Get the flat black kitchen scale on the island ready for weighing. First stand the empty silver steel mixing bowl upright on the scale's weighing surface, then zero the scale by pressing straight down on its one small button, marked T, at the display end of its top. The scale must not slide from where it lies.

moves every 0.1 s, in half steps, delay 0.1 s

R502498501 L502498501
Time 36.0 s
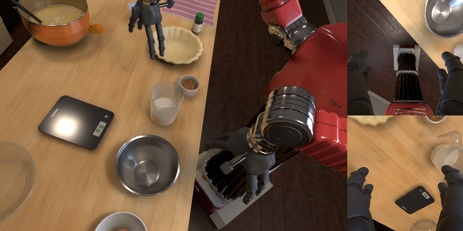C557 R499636412500600500555500417126t518426647i518574647m482574647r482426647e563562461 L556627297500600500445500584126t518574647i518426647m482426647r482574647e632580270

R509496484501492503500t500504500i500496500m500496500r500504500
R520496460502478508500t500507500i500493500m500493500r500507500e503492492
R527494443503470514500t500510500i500490500m500490500r500510500e498500496 L503496499
R528494437503466514500t500510500i500490500m500490500r500510500e496500495
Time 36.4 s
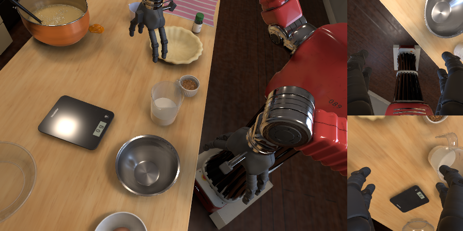C557 R502636402493600501569506427113t518435647i518565647m482565647r482435647e563561460 L556627296500600500445500584126t518574647i518426647m482426647r482574647e632580270

R527496439501466513500t500509500i500490500m500490500r500510500e494502491
R527496439501466513500t500507500i500490500m500490500r500510500e491506492
R527496439501468513500t500505500i500489500m500489500r500511500e492502487
R528498437503466514500t500505500i500489500m500489500r500511500e489504485
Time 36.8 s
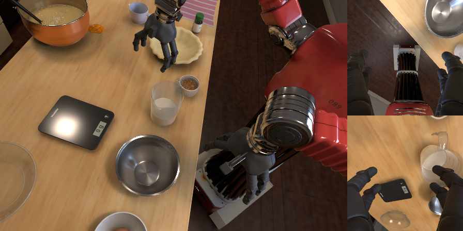C557 R507636390484599500582513445094t518444647i518554647m482554647r482446647e562562457 L556627297500600500445500584126t518574647i518426647m482426647r482574647e632580270

R529498440503466514500t500506500i500489500m500489500r500511500e488506482
R529498440501468513500t500507500i500489500m500489500r500511500e489502480
R527498439501468513500t500508500i500489500m500489500r500511500e485506480
R527500439501466513500t500509500i500489500m500489500r500511500e483510479
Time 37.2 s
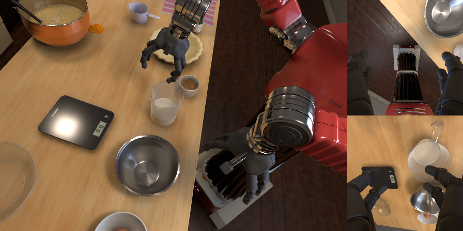C557 R513636376474597497592523467073t518452647i518541647m482541647r482459647e559562452 L556626297500600500445500584126t518574647i518426647m482426647r482574647e632580270

R527502439501466513500t500509500i500488500m500488500r500512500e481516478
R526502440503466514500t500508500i500495500m500495500r500505500e481514475
R528502442503466514500t500509500i500495500m500495500r500505500e479516474
R529502440501468513500t500510500e480516472
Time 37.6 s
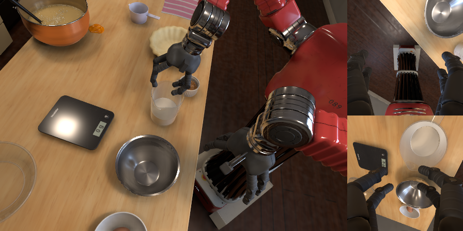C557 R519637361465593491594534495051t518464647i518531647m482531647r482469647e555565446 L556626296500600500445500584126t518574647i518426647m482426647r482574647e633580270

R528504442501468513500t500503499i500493498m500493498r500507498e480518469
R526504440501466513500t500511497i500482495m500482495r500518495e484512467
R526504440501466513500t500503500i500501500m500501500r500499500e490504462
R526506440503466514500t500506500i500497500m500497500r500503500e487512462
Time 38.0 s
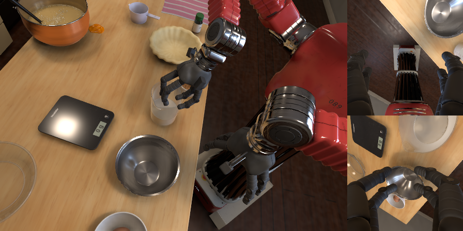C557 R524638347460590483588543519034t518473646i518522645m482522645r482478645e551567438 L556627297500600500445500584126t518574647i518426647m482426647r482574647e632580270

R528506442503466514500t500498501i500509502m500509502r500491502e484518463
R526506440501468513500e490510462
R526506440501468513500e494504459
R526506440501466513500e484522463
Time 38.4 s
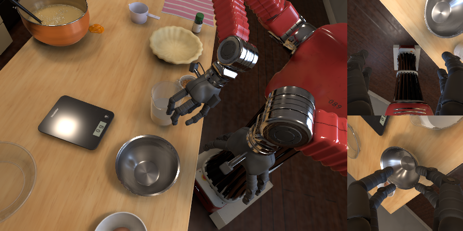C557 R529640335457587475578550539040t518471646i518528646m482528646r482472646e549570429 L556627297500600500445500584126t518574647i518426647m482426647r482574647e632580270

R519504458500476510500e480532476
R509500484499490504500
R503498499
hold
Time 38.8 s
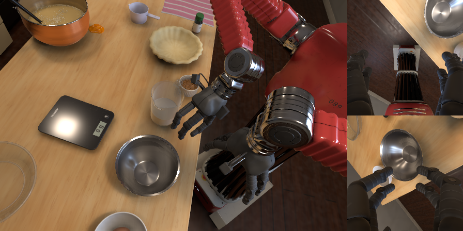C557 R531641329456585471571553547041t518471646i518529646m482529646r482471646e547574426 L556627297500600500445500584126t518574647i518426647m482426647r482574647e632580270

hold
hold
hold
R503496502
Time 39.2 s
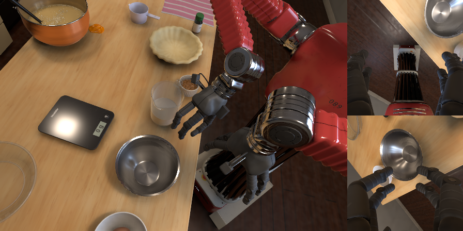C557 R531641329456585470571553547041t518471646i518529646m482529646r482471646e547574426 L556627296500600500445500584126t518574647i518426647m482426647r482574647e632580270

hold
hold
hold
R502502501e500506500 L502504501e498514496
R502516501e498518499 L502516501e493538493
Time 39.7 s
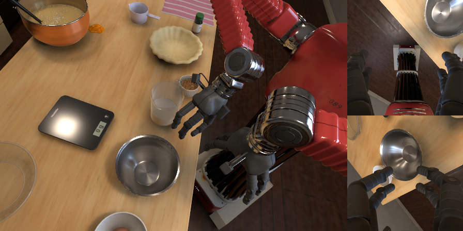C557 R531641329456585470571553547041t518471646i518529646m482529646r482471646e547574426 L556627297500600500445500584126t518574647i518426647m482426647r482574647e632581270

R500532500e497532498 L500532500e491558489
R500546500e497538498 L500546500e489568488
R500550500e498540496 L500552500e490570486
R502542501e497538498 L502542501e492562490
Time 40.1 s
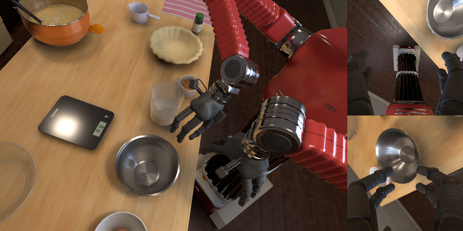C557 R531650329456585471571553547041t518471646i518529646m482529646r482471646e546582426 L555636296500600500445500584126t518574647i518426647m482426647r482574647e630595267

R503538502e497538498 L503538502e491556492
R503536502e498536499 L502536504e493554493
R502530501e500534500 L502530501e492554494
R502520501e499530502 L503520502e491548496
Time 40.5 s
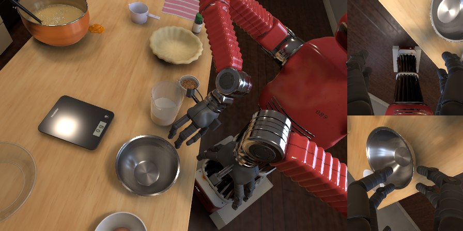C557 R531660329456585470571553547041t518471646i518529646m482529646r482471646e545590425 L555646296500600500445500584126t518574647i518426647m482426647r482574647e629607266

Le494528498
R503496502
L503496502
hold
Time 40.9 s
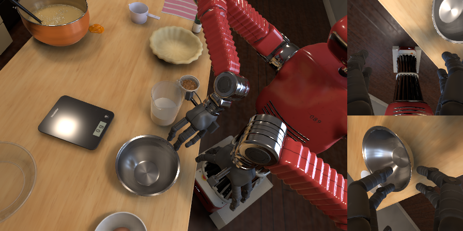C557 R531660329456585470571553547041t518471646i518529646m482529646r482471646e546592426 L556646297500600500445500584126t518574647i518426647m482426647r482574647e628611265

hold
R495524497t500501500i500498500m500498500r500502500e490518490
R488550492t500504500i500496500m500496500r500504500e479538485
R483566489i500496500m500496500r500504500e473554479
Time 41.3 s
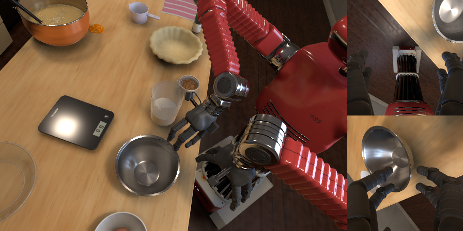C557 R531665329456585471571553547040t518472646i518528646m482528646r482472646e543596424 L556646297500600500445500584126t518574647i518426647m482426647r482574647e628611265

R482568488t500504500i500496500m500496500r500504500e474558482
R485558490t500504500i500496500m500496500r500504500e477554487
R490542493500498500500t500504500i500496500m500496500r500504500e484542491
R495522497t500504500i500496500m500496500r500504500e492524494
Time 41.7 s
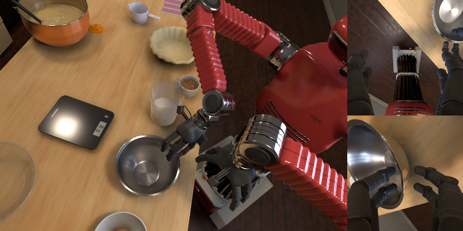C557 R527678326456585471571553547030t518477646i518523646m482523646r482477646e538607421 L556647297500600500445500584126t518574647i518426647m482426647r482574647e628611265

Rt500504500i500496500m500496500r500504500e498508496
Rt500504500i500496500m500496500r500504500
Rt500504500i500496500m500496500r500504500
Rt500504500i500496500m500496500r500504500
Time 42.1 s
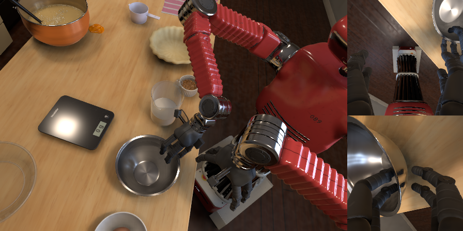C557 R526680326456585471571553548020t518482646i518518646m482518646r482482646e538608421 L556646297500600500445500584126t518574647i518426647m482426647r482574647e628611265

Rt500504500i500496500m500496500r500504500
Rt500504500i500496500m500496500r500504500
Rt500504500i500496500m500496500r500504500
Rt500504500i500496500m500496500r500504500
Rt500504500i500496500m500496500r500504500
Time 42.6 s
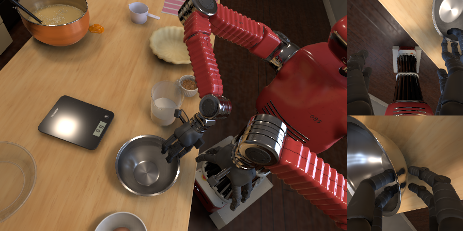C557 R526680326456585471571553548006t518489646i518512646m482512646r482488646e538608421 L556647297500600500445500584126t518574647i518426647m482426647r482574647e628611265

Rt500504500i500496500m500496500r500504500
Rt500499500i500496500m500496500r500504500
Ri500496500m500496500r500504500
R502494501i500495500m500495500r500500501
R502480501t500506498i500493497m500493497r500507497
R502462501t500516493i500480489m500480489r500521488
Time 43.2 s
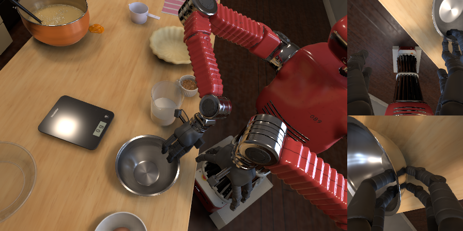C557 R526678326456585471571553548001t518490646i518507647m482507647r482491647e538607421 L556647297500600500445500584126t518574647i518426647m482426647r482574647e628611265

R502442501t500524487i500470479m500469479r500533478
R502434501t500525486i500467477m500468478r500535476e509476508
R503452499e505488503
hold
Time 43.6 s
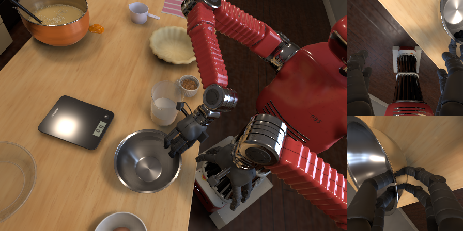C557 R526668326457585471571552548000t518492646i518506645m482505645r482492646e540602423 L556646297500600500445500584126t518574647i518426647m482426647r482574647e628611265

Rm500470480
hold
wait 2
R502494501
R503494502499500502500
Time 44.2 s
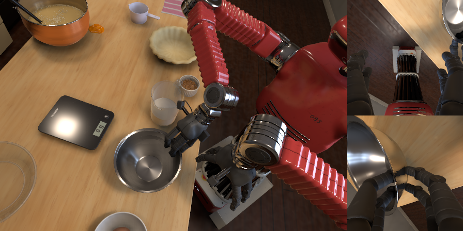C557 R526668325457585471571552548000t518492646i518506645m482505645r482492646e540602423 L556647297500600500445500584126t518574647i518426647m482426647r482574647e628611265

hold
hold
hold
R465494505
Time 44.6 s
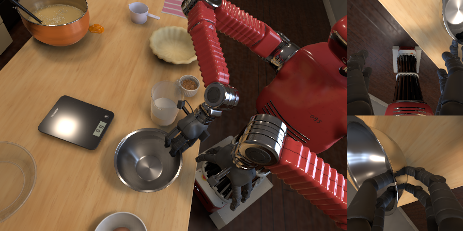C557 R526668326457585471570552548000t518492646i518506645m482505645r482492646e540602423 L556647297500600500445500584126t518574647i518426647m482426647r482574647e628611265

R427492508499496502500
R404492512499494502500
R397490512499494502500e491522516
R393490511499494502500e490526510
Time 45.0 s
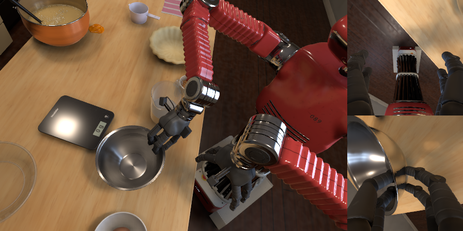C557 R507667327458585469569552550000t518492646i518506645m482505645r482492646e539606427 L556647297500600500445500584126t518574647i518426647m482426647r482574647e628611265

R393494511499494502500
R395494518499494502500e497508498
R397494527498496503500
R406492545498496503500
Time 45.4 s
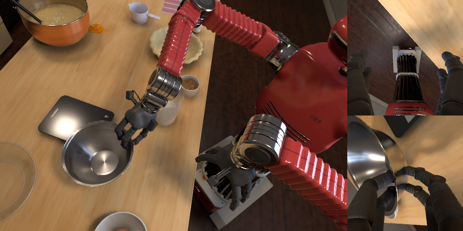C557 R483667331459585467567552553000t518492646i518506645m482505645r482492646e538609427 L556647296500600500445500584126t518574647i518426647m482426647r482574647e628611265

R419496566499494502500e497506525
R427494581499494502500
R437492588498494503500
R445494591e503502548
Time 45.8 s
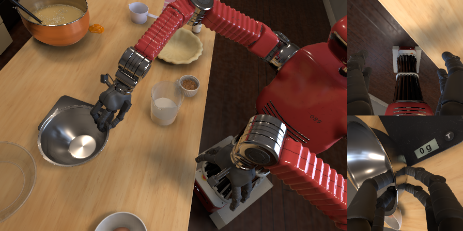C557 R467666347461585465564553556000t518492646i518506645m482505645r482492646e537611435 L556647297500600500445500584126t518574647i518426647m482426647r482574647e628611265

R445496595501496503500e507498543
R446502594501494503500e506502538
R450512587499494502500t500524485i500468479m500471481e501506527
R463524564e501508520
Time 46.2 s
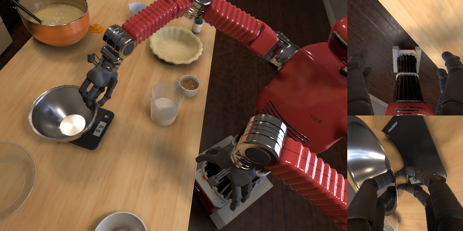C557 R455668367461585464562553558000t518492646i518506645m482505645r482492646e539612443 L556647297500600500445500584126t518574647i518426647m482426647r482574647e628611265

R478536543e497508508
R492534519e497506501
R498522506
R503508502
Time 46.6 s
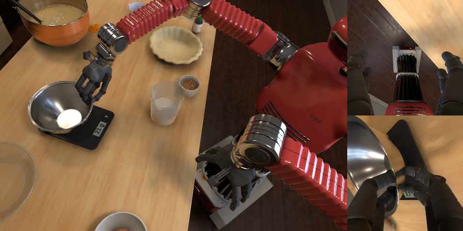C557 R451676373461585464561553558000t518493645i518506645m482505645r482492646e539613444 L556647296500600500445500584126t518574647i518426647m482426647r482574647e628611265

R503500502500500500500
hold
hold
Rt501518490i500475485m500477487r500527485
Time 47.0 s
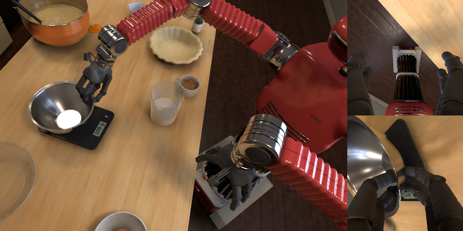C557 R452676373461585464561553559000t518493645i518506645m482505645r482493646e538613444 L556647297500600500445500584126t518574647i518426647m482426647r482574647e628611265

Rt500506497i500491496m500492496r500510496
Rt500499500i500500501m500500501r500500501
Ri500501500m500500499r500499500
Rm500500499
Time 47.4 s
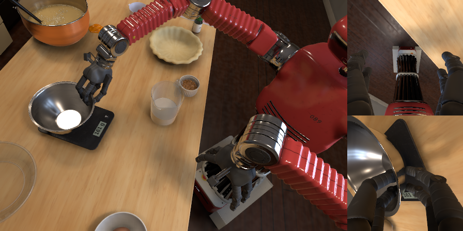C557 R452676373461585464561553559001t518490646i518508646m482507646r482491647e538613444 L556647297500600500445500584126t518574647i518426647m482426647r482574647e628611265

Rt500500499i500500499m500500499r500500499
R502496501t500498499i500502499m500502499r500498499
Rt500493500i500508500m500508500r500493499
Rt500487501i500514501m500514501r500488500
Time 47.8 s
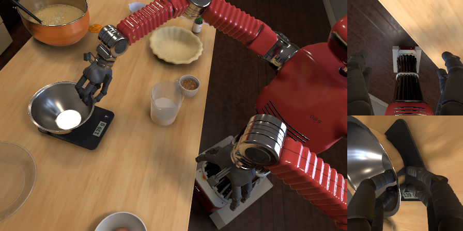C557 R452676373461585464561553559006t518488645i518510645m482510645r482488646e538613444 L556647297500600500445500584126t518574647i518426647m482426647r482574647e628611265

R503492502t500487501i500514501m500515501r500487501
R507472507t500488501i500513501m500513501r500487501
R517446511502498501500t500494500i500508500
R535426512508490503500
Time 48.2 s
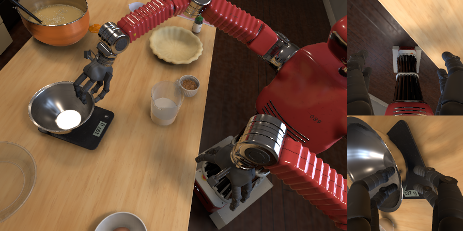C557 R454669374461585464560553560038t518473646i518527647m482526646r482473647e540611446 L556647297500600500445500584126t518574647i518426647m482426647r482574647e628611265

R554414510514482507500m500502500
R568418500517476511500
R576426489521472512500e525462527
R561426467523470513500
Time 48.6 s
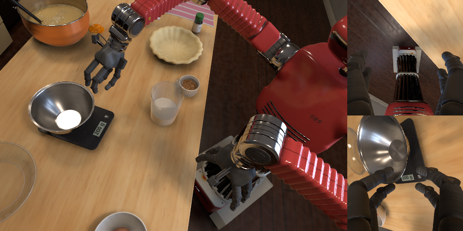C557 R467654374460586468546549574039t518472646i518528646m482528646r482472647e546601453 L556647297500600500445500584126t518574647i518426647m482426647r482574647e628611265

R537434450521470512500
R517492451521470512500
R504554466521472512500
R500582486518474512500
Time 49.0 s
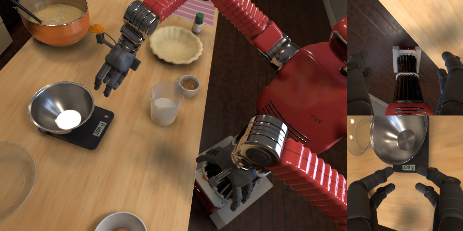C557 R471652365459587473523539589039t518472646i518528646m482528646r482472647e545597446 L556647296500600500445500584126t518574647i518426647m482426647r482574647e628611265

R502574497515478510500
R504540501508488506500
R502510501
hold
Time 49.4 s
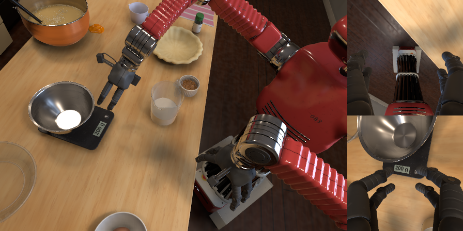C557 R471663364457587475512533594039t518472646i518528646m482528646r482472647e544599445 L556647297500600500445500584126t518574647i518426647m482426647r482574647e628611265

hold
hold
Rt500510502i500497502m500497502r500503502
Rt500531502i500493506m500493506r500506506
Rt500551494i500488508m500488508r500510508
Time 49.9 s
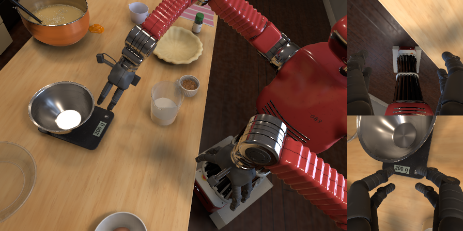C557 R471663364457587475512533594027t518483649i518526649m482526649r482473649e544599445 L556647297500600500445500584126t518574647i518426647m482426647r482574647e628611265

Rt500557483i500485506m500485506r500519505
Ri500486503m500486503r500514503
Rt500523486i500485500r500509501
Rt500510493i500489500m500496500r500505500
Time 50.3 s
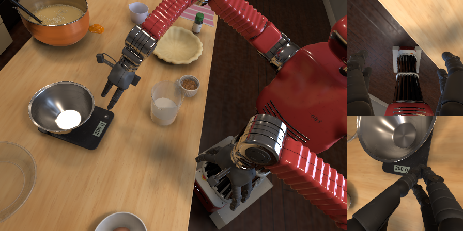C557 R471663364457587475512533594000t518523644i518532658m482511656r482488656e544599445 L556647297500600500445500584126t518574647i518426647m482426647r482574647e628611265

Rt498505496i500480496m500496496r500506497
Rt492496499i500474485m500494485r500507485
Rt487486501i500478466m500497467r500503467
Rt485482500i500487455m500501459r500496459
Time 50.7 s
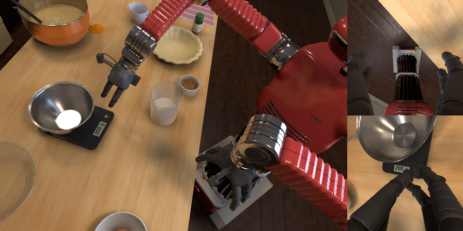C557 R471663364457587475512533594000t510516645i518522649m482506642r482494643e544599445 L556647297500600500445500584126t518574647i518426647m482426647r482574647e628611265

Rt490482501i500491464m500504467r500495466
Rt496492500m500505483r500497484
Rt498496500i500503497m500504495r500498497
Rt499499500i500501496m500502498r500498497
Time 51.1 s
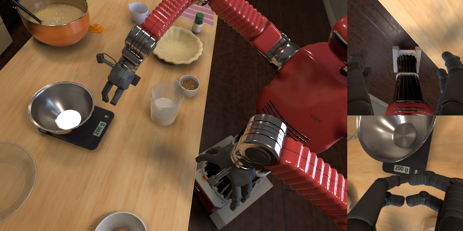C557 R471663364457587475512533594000t500499646i518513613m482510610r482490611e544599445 L556647297500600500445500584126t518574647i518426647m482426647r482574647e628611265

R502502501i500500496
R497530501t500501500i500499496e493518500
R494560501e487530498
R492580502t500501500
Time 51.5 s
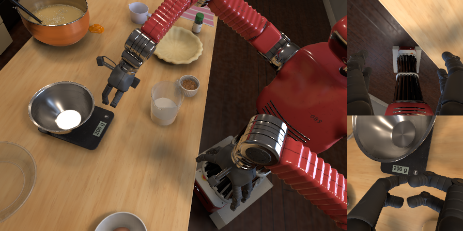C557 R470670364457587475512533594000t500500646i518512609m482511608r482489608e542603445 L556647297500600500445500584126t518574647i518426647m482426647r482574647e628611265

R492584502t500500501
R496570502t500500501
R501550503
R503534502i500499500
